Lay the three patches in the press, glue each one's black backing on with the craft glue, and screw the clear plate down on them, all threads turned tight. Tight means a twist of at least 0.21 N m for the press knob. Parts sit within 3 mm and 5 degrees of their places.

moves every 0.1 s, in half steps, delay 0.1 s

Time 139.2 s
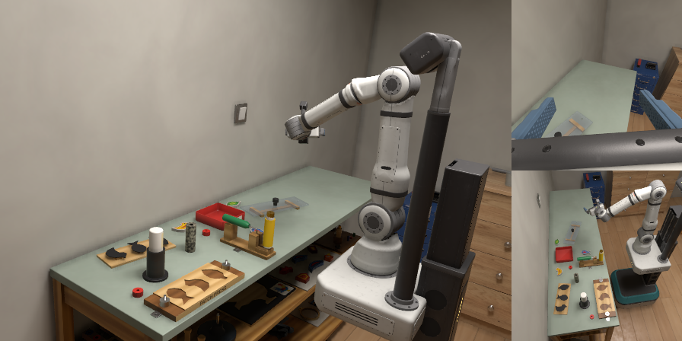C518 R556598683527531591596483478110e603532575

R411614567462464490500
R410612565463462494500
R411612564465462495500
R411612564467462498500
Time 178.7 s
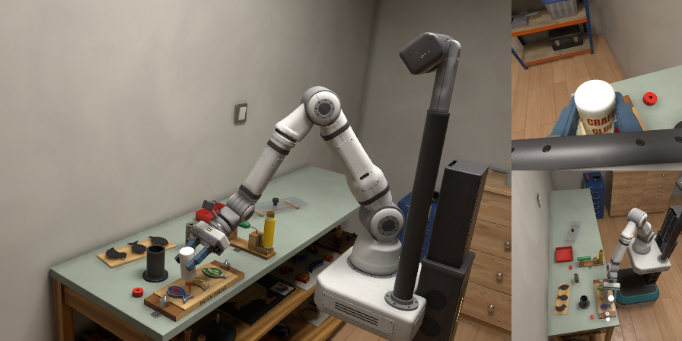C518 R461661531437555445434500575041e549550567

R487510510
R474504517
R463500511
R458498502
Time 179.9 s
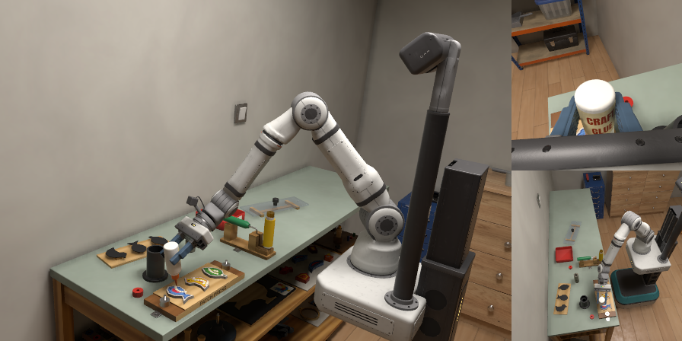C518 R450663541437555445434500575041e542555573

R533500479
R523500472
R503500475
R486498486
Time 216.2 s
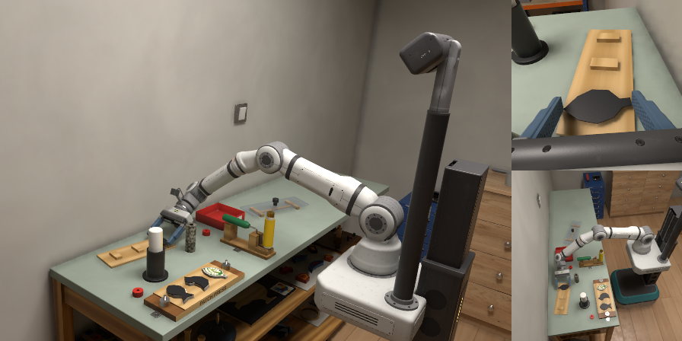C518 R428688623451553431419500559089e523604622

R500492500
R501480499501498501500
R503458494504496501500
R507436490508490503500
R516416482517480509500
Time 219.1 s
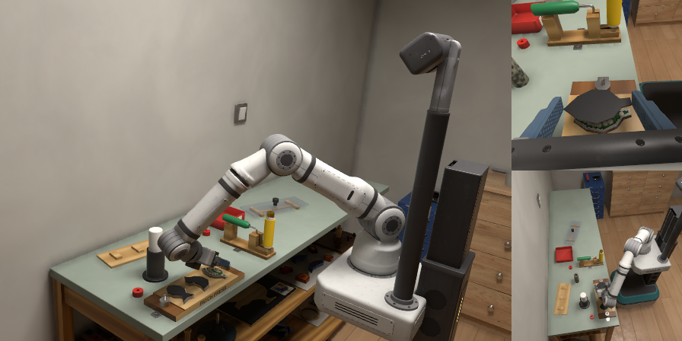C518 R482678571543554572586501448089e522583548

hold
R500500500500500500500
hold
hold
R501508499
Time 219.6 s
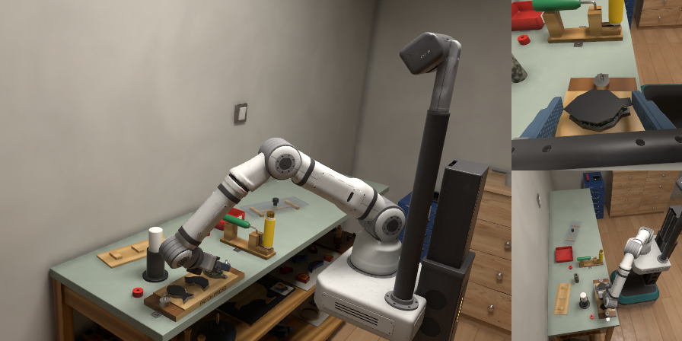C518 R482680571542553574587501450089e522584547

R501516499
R501520499
R501516499
R501512499
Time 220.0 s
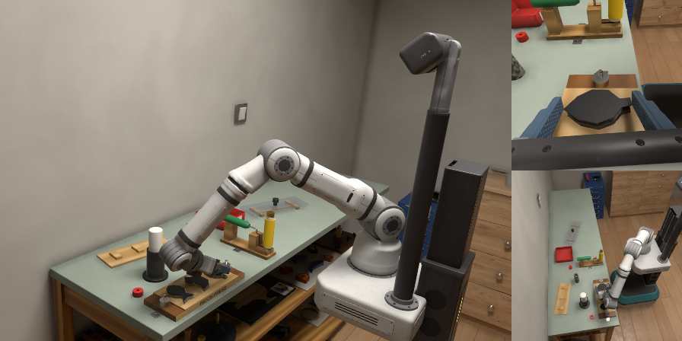C518 R482683571542553574587501450089e521586546

R500508500
R500504500497500500500
hold
hold
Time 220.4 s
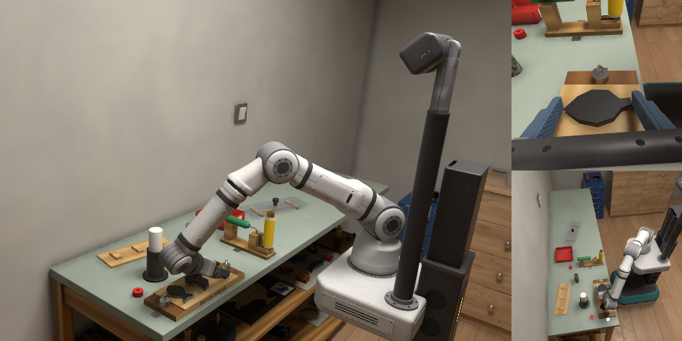C518 R482685571542553573587500450089e521587546

hold
R500500500500500500509
hold
hold
hold
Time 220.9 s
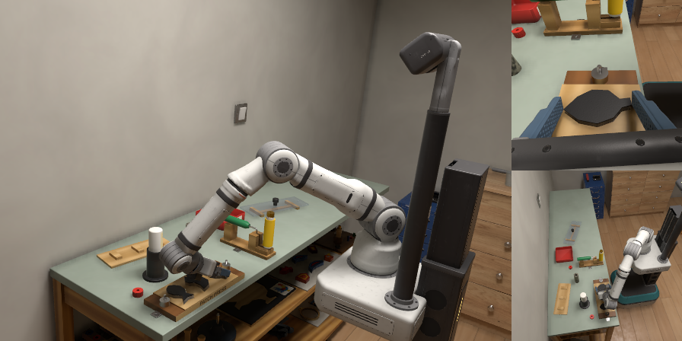C518 R482685571542554573587500450094e521587546

hold
hold
R500490500
R500480503500500500460
R503466511497496500460
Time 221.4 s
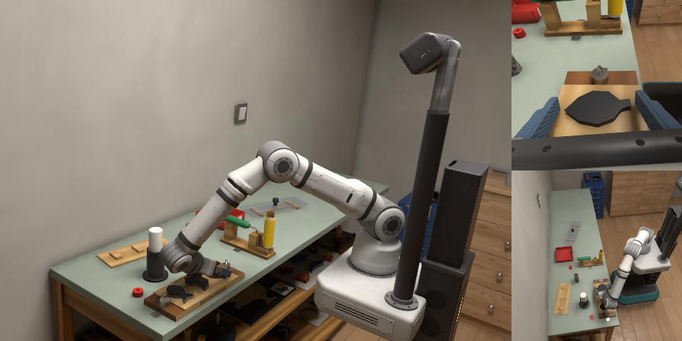C518 R482684571542554573587500450098e521586546

R508458526492492497460
R518452550482486496466
R527452574473482493500
R537456601465480492500
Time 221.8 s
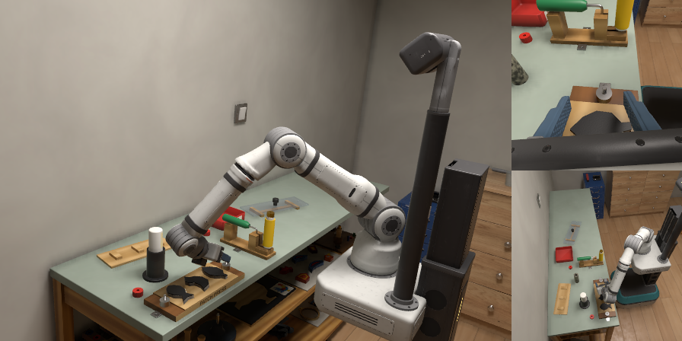C518 R484675577538559571590494456064e525577550

R542462615458480494500
R545464621458478499500
R544464622460476505500
R542464621466474511500
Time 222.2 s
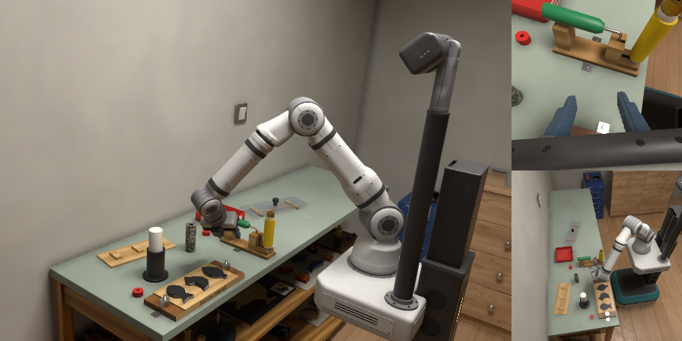C518 R493668600530576557595483474052e539558567

R541466622470474515500
R542470624476472521500
R541476625481472521500
R541486628487472521500
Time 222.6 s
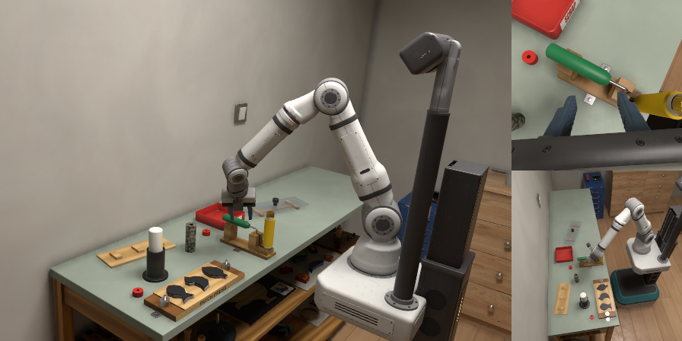C518 R501661625510589545600491495052e558544582

R539496629491472520500
R541506631496472518500
R542514632500472517500
R542520632505472517500
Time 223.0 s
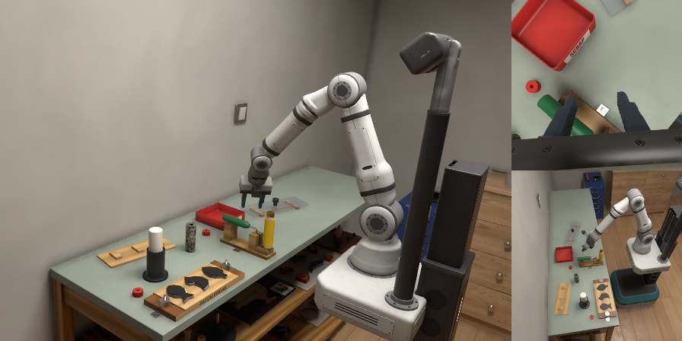C518 R510661651489591539599505515052e571540592

R542522632510472516500
R542522632514472514500
R541522636518470516500
R541522639522470514500
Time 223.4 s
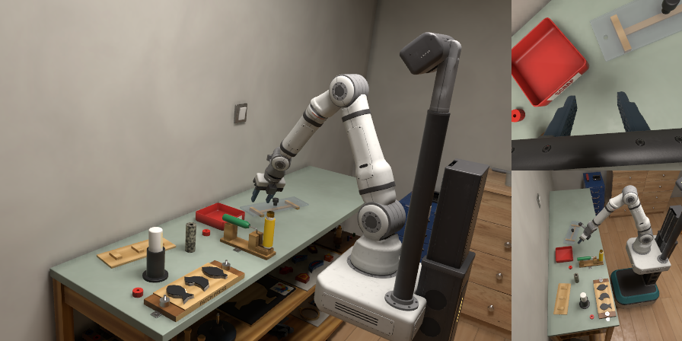C518 R519665677472586542593514534052e575542605

R542518641528470515500
R543518645535472513500
R545520649541474513500
R542524641541474510500
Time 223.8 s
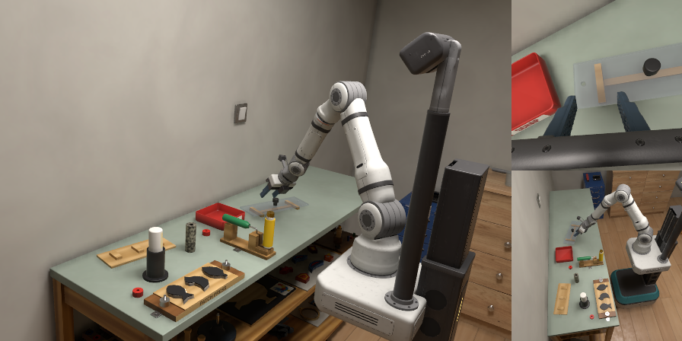C518 R528669704454573551582513555052e579549622

R537526621541476508500
R526522587531482506500
R515518555520486503500
R505510528510492502500
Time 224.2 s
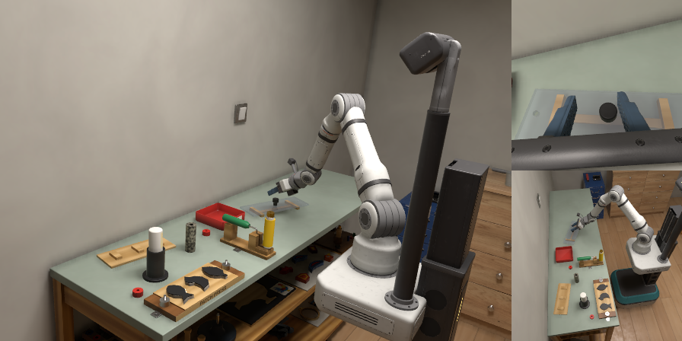C518 R535673726443557559573502569052e584561640

hold
R499502501
hold
hold
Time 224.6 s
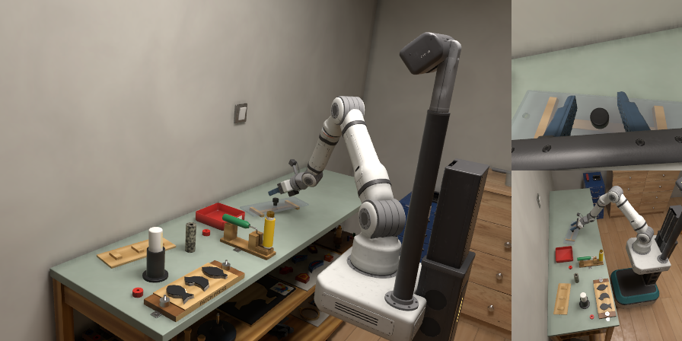C518 R536674728441555559571500570052e585564643

hold
R500514500
R499528501
R500544503500502500500
R500546503
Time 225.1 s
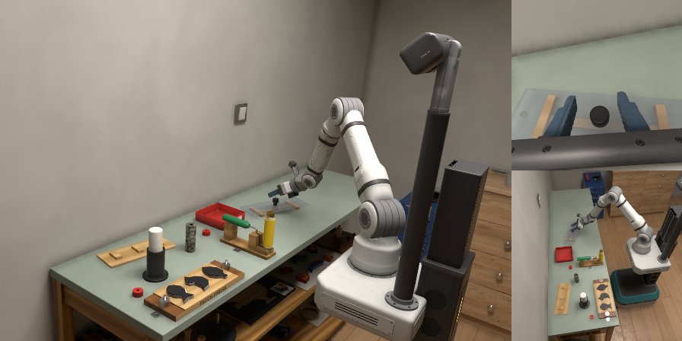C518 R536677728441555559571500570052e584566645

R501538501500502500500
R499520501500502500469
R500508500
R500504500
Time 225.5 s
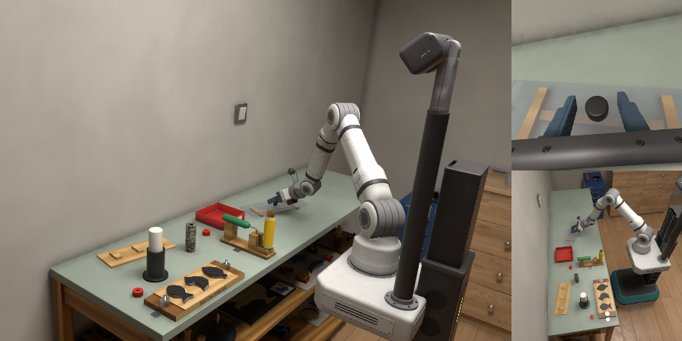C518 R536684729442555560572500569052e583571648

hold
hold
hold
hold
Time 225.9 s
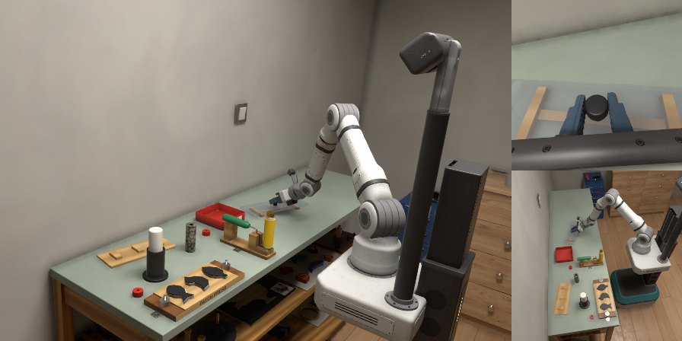C518 R536685729442555560572500569027e583571649

hold
R500492497
R499482493499500499500
R495462483496500499500
R488446467493500498500
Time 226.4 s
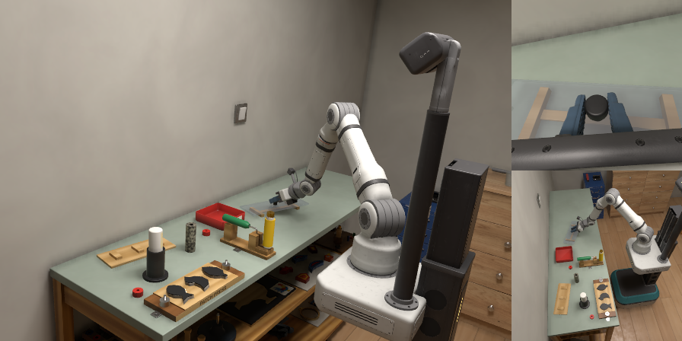C518 R535683728443556560572500569027e583570648

R480436442489502500500
R471436416483500497500
R463440393479496495500
R458446382476494493500
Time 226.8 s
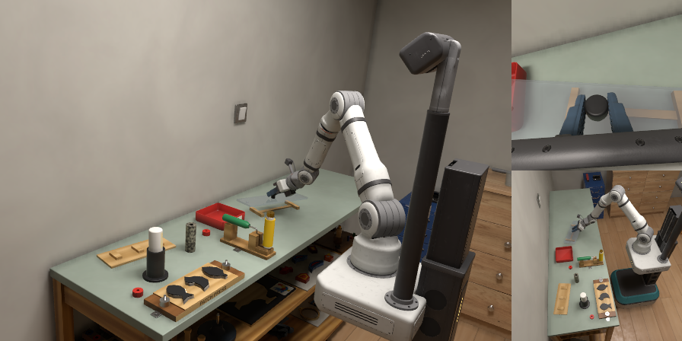C518 R531671715444562554572506569027e582559637

R458452376479496490500
R456454375483496488500
R456454375487496490500
R455454376490496490500
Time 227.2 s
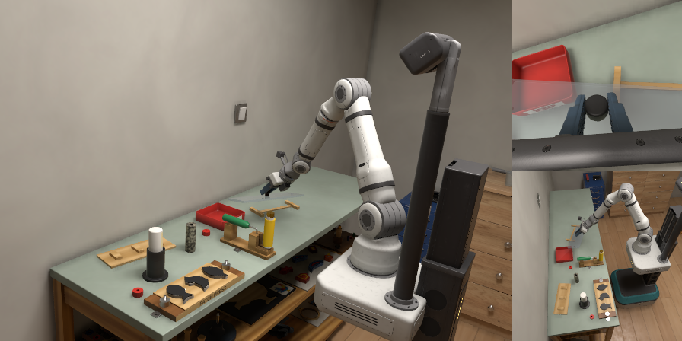C518 R522661691447573543571511570027e581546618

R454456375493498490500
R455458374496496490500
R454466372499494490500
R454472375500494492500
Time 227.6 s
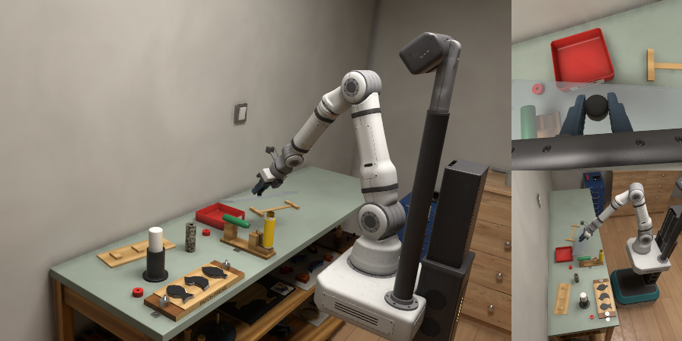C518 R513653666451578539570508571027e583538599

R456484383502494493500
R459490395503494494500
R460496396506492494500
R453498383509492497500
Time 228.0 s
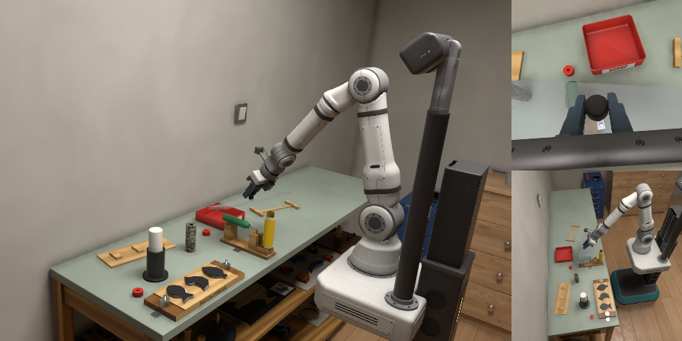C518 R504649644455580539568503573027e585535587

R449498371511490500500
R447498365511488503500
R444498365513486507500
R444504365513486510500
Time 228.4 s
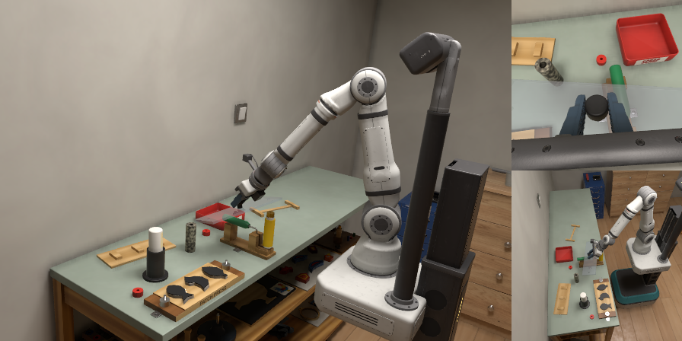C518 R494649618452577542563497578027e583535579

R445512366511486511500
R447526368511486511500
R447538371510486513500
R446550373508484514500
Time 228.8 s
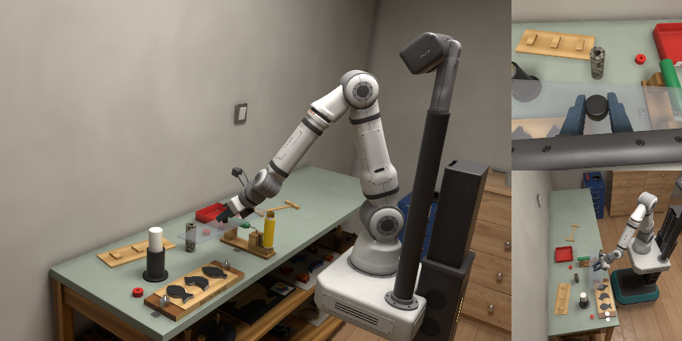C518 R483653592443569544556494583027e574537571

R449558376505482514500
R451562381504482516500
R453562389503484517500
R463558408500490517500
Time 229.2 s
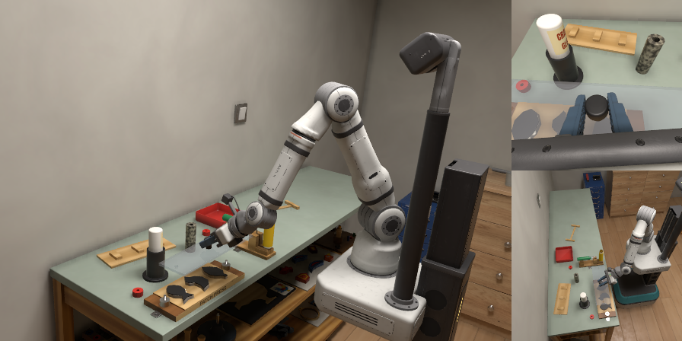C518 R472665568431561539547496588027e558545559

R474548433497496514500
R485534464497498508500
R493520484499500504500
R497508497
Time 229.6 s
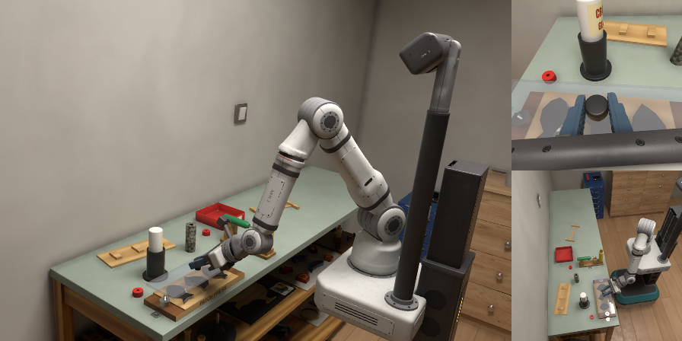C518 R467674556425556536544500590027e547555548

hold
hold
hold
R504504499501500499500
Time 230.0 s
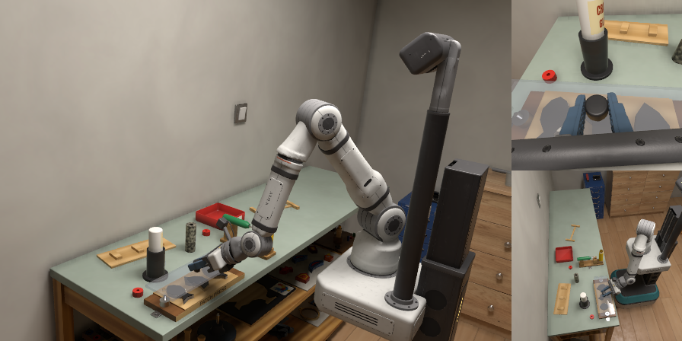C518 R467675556425555537544501590027e545556548

R507508499500502497500
R507510499
R503510500
R501514499
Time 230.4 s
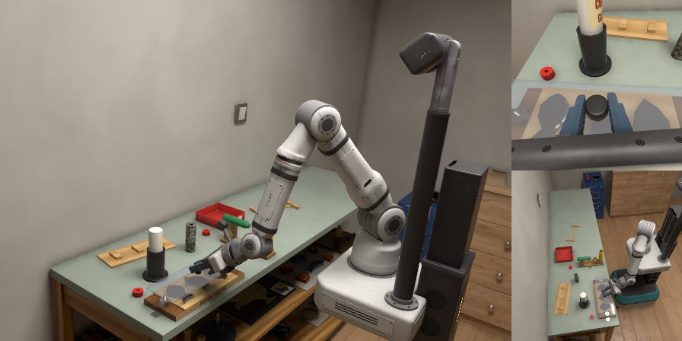C518 R468676555426556537545500589027e545557547

R500516500
R501516499
R501514501
R501510499
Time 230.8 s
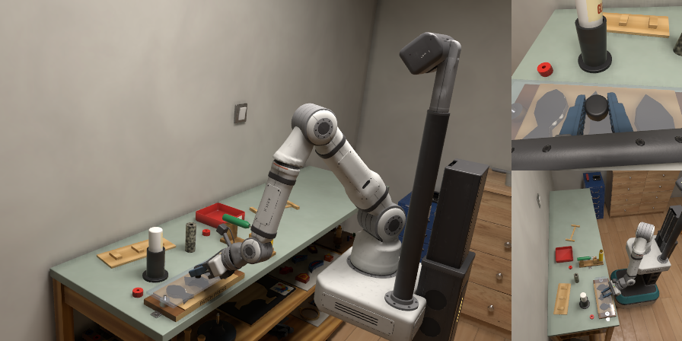C518 R468680555426556537545500589027e543559546

hold
hold
hold
R500500500500498500515
hold
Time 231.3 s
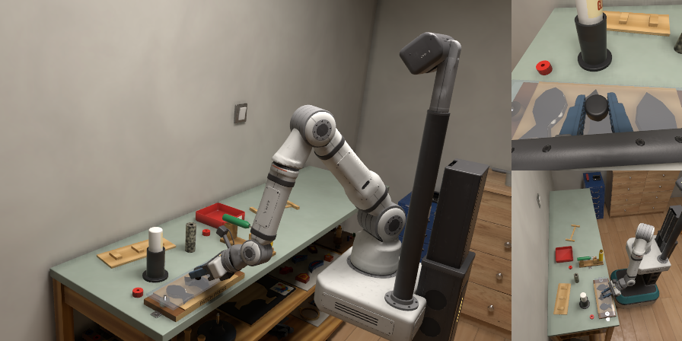C518 R468681555426556538545500589027e542560545

hold
R500500500500500500500
hold
hold
R500490500
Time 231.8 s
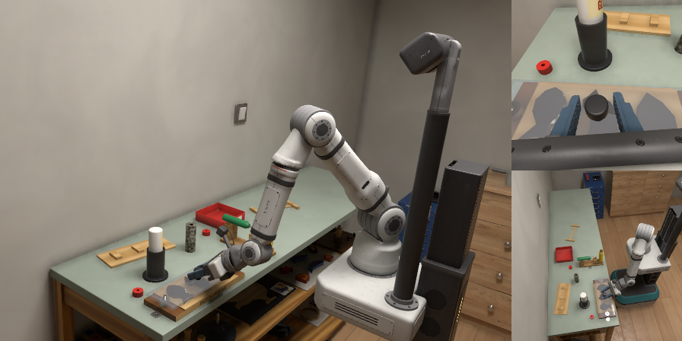C518 R468681555426556537545500589042e542560545

R500480500500500500512
R500464500501502499500
R496452501503504497500
R483448500509508494500
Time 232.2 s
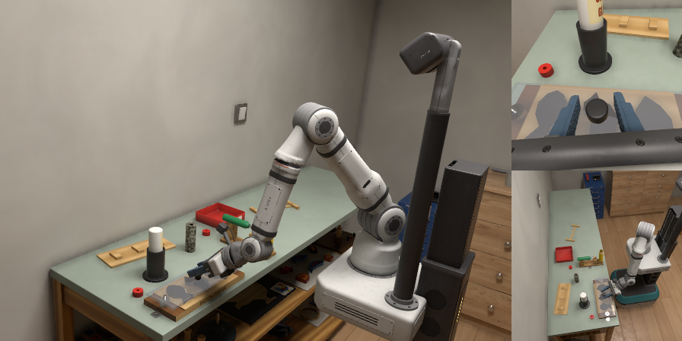C518 R468677555426556538545499589048e544558546

R469456500514516492500
R453476495516526485500
R442496492514534478500
R436516489506538466500
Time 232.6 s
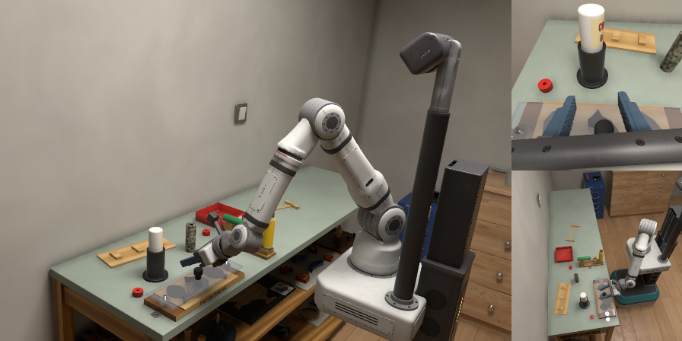C518 R462669555434557549554490584054e546556546

R435528485495538458500
R437534481477534450500
R437536475461526449500
R433538468444514451500
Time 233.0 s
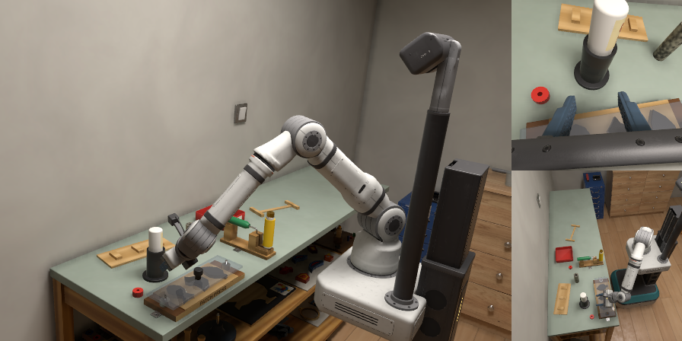C518 R449673552466572560568475569054e534569543

R431540464434504455500
R435536462431494467500
R442532467435490477500
R459522475448490487500
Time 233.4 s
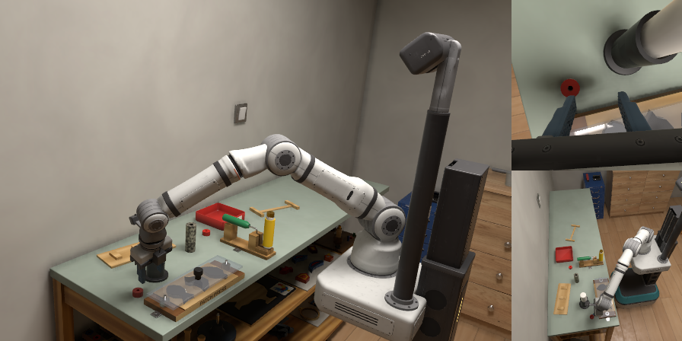C518 R435681546494596527565483574054e521584551

R473516484465492492500
R489506491483494497500
R497502497
hold
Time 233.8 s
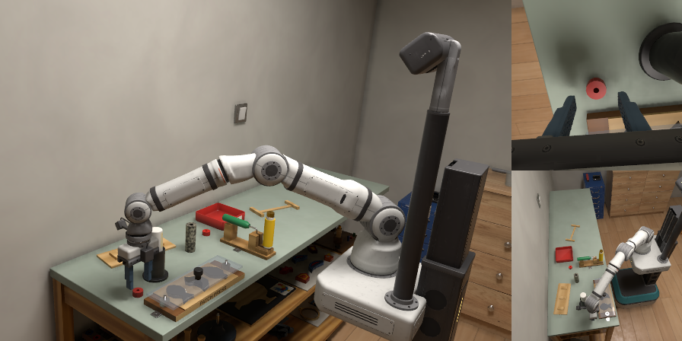C518 R429684543500600501560500580054e515593556

R500500500
hold
hold
R500512500
R500524503
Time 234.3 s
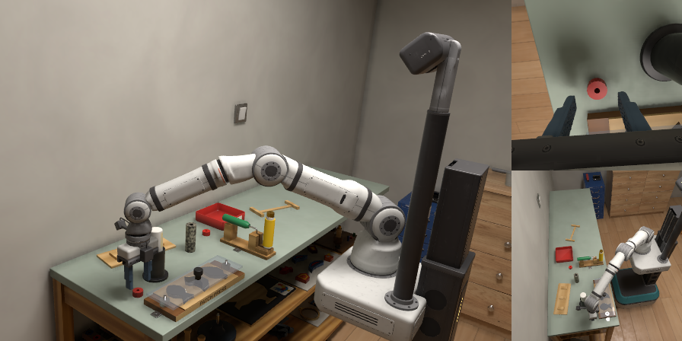C518 R429684543500600500560500580054e515593557

R499538504
R497540506
R497532503
R500518500500500500471
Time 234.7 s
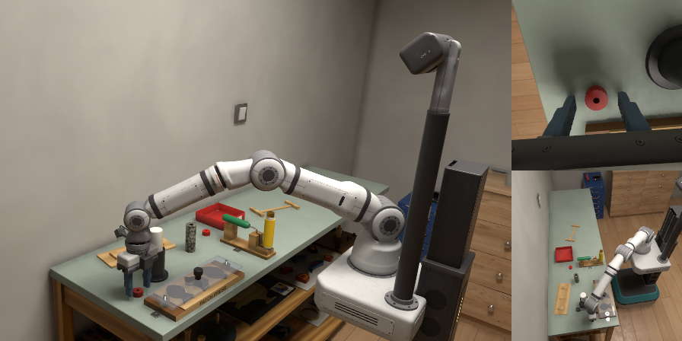C518 R428692543500600500560500580054e514596557

R500508500
hold
R500502500
hold
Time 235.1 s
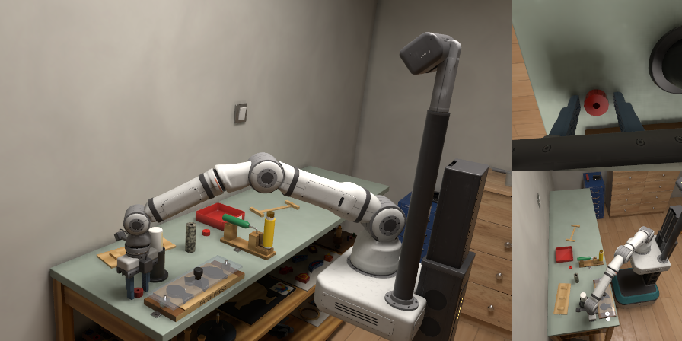C518 R428694543500600500560500580039e513598557

hold
hold
hold
R500492500
R501482499
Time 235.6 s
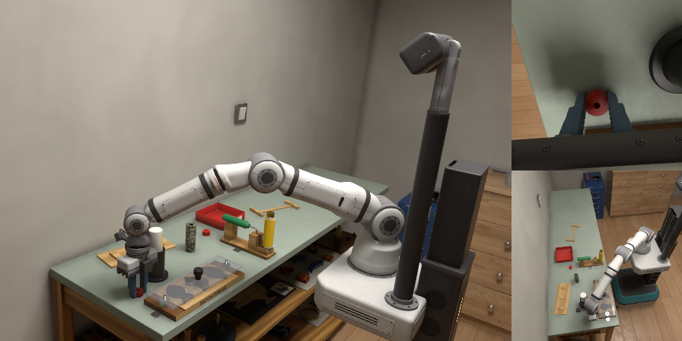C518 R428694543500600500560500580027e513598557

R510462493499492501500
R523448486500484500500
R543434475500470500500
R560434464499456499500
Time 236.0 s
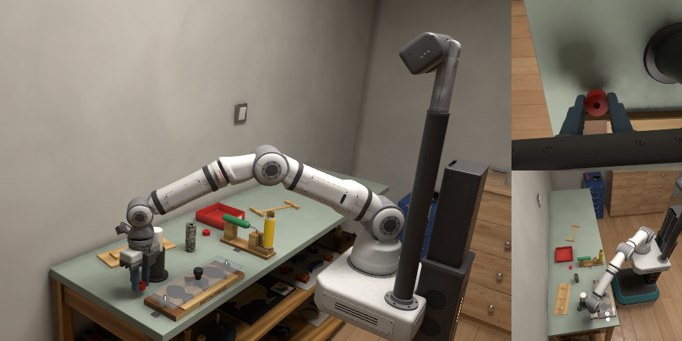C518 R431686542500600500554500584027e515592556

R578444454499440499500
R591464447500432500500
R586488450500436500500
R571502459500448500500
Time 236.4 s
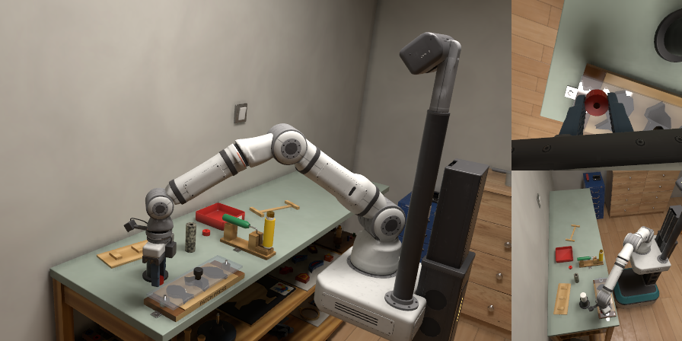C518 R447676532499600500515500599027e526575553

R546512472500466497500
R526512483500480497500
hold
hold
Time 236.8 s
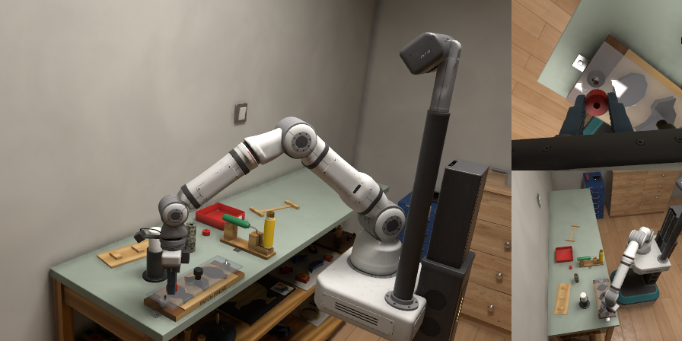C518 R455678527500600500493500600027e531570549

R501500501
hold
hold
R486504500
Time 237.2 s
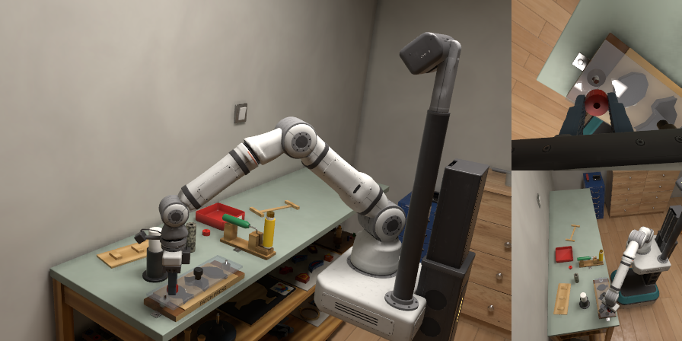C518 R456678527501600500493500600027e531570549

R475510500
R472514500
R480514500
R490514498
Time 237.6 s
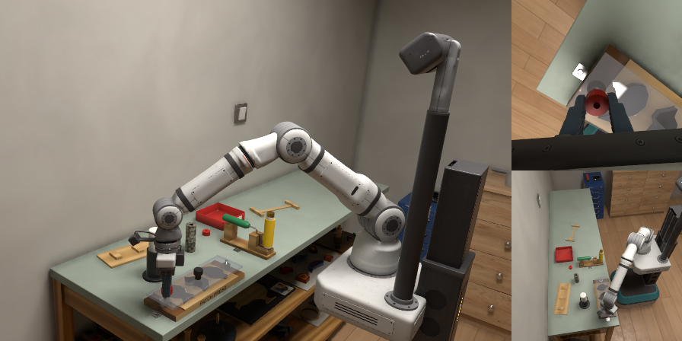C518 R451680527501600500493500600027e528573549

R497516500
hold
hold
R500504500501550501500
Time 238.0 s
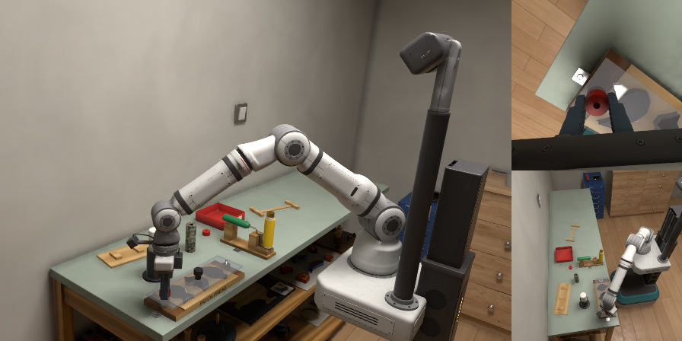C518 R450682527500600500493500600027e527575549

R500504500501600501500
R500504500501628501500
R500504500500630500500
R500504500500632500500
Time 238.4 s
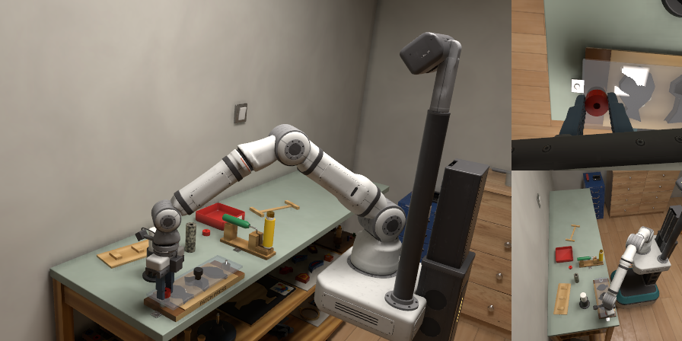C518 R450682527500600500554500584027e527575549

R500504500500632500500
R500504500500632500500
R500504500501632499500
R500504500501632499500
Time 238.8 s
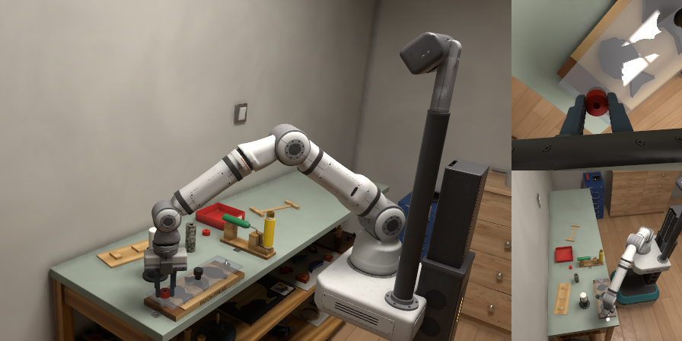C518 R450682527500600499600500509027e527575549

R501504501503632500500
R500504500501632501500
R500504500500632500500
R500504500500632500500
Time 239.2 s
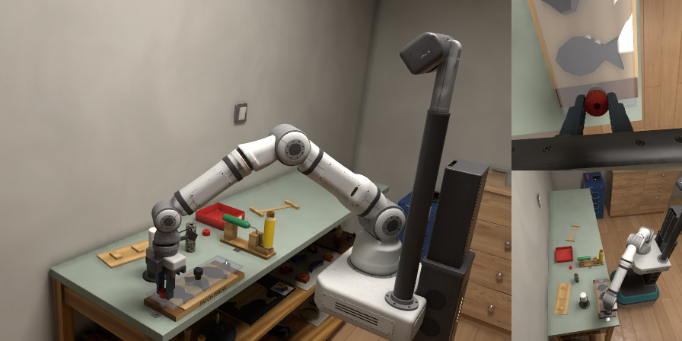C518 R450682527499600500569500428027e527575549

R500504500501632499500
R500504500501630499500
R500504500500630500500
R500504500500632500500
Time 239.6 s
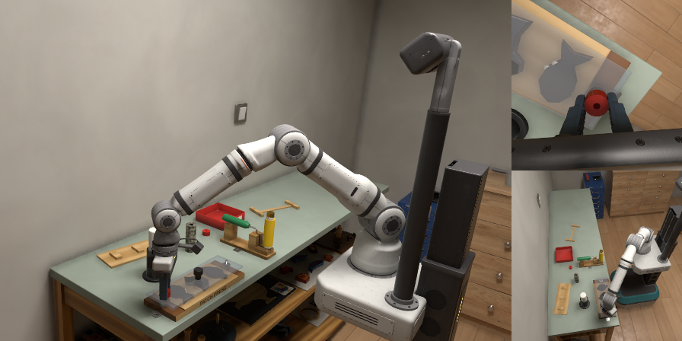C518 R450682527500600500487500401027e527575549

R500504500500632500500
R500504500501632499500
R500504500503632500500
R500504500503632500500
